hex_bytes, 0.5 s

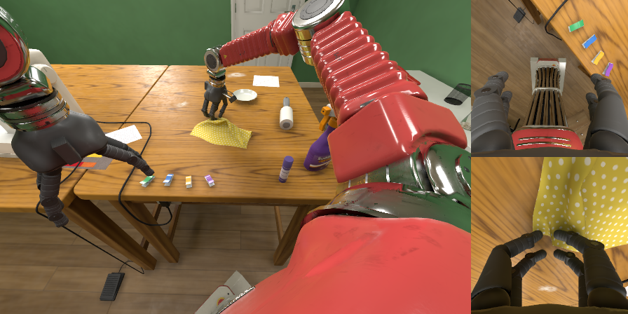R -91 424 663, -15 98 11, -55 0 -83, 16, tips 18 -18 145, 18 14 144, -18 14 144, -18 -13 144. L -241 275 191, 0 100 0, 72 0 69, 126, tips 18 74 147, 18 -74 147, -18 -74 147, -18 74 147. Camera 441, 0 72 70, 100 0 0

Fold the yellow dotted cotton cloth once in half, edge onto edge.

80685C80F800800800FFF8008577F88007B17ED8007AA7F78008587F8800800800800800800000800800800800800800800800800800800800
